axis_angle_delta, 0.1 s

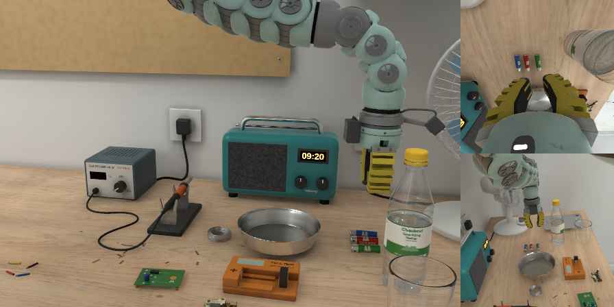R 267 -406 132, 0 1 -100, -99 -15 0, 21. Camera -524 -324 393, 94 20 -27, 21 -98 0

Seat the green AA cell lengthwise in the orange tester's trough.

position: 0.0 0.0 -2.1; gripper: 2.0
